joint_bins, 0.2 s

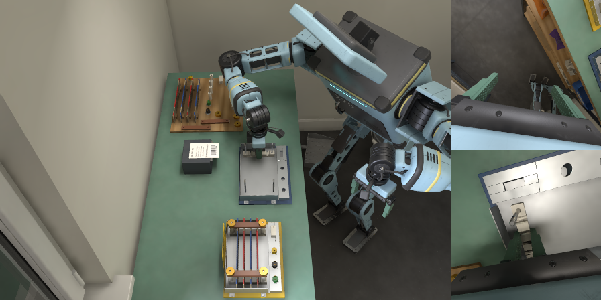R joints 108 44 -84 117 80 -92 -65, 449 -176 26, 0 0 -100, 67 74 0, 19. L joints 142 65 -92 118 106 -101 54, 429 317 201, 0 0 -100, 0 -100 0, 110. Torso joints 354. Base. Camera 1243 714 1445, -38 -53 -76, -76 64 -7

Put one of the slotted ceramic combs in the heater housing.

128 128 128 127 128 128 128 1 128 128 128 128 128 128 128 255 128 128 128 128
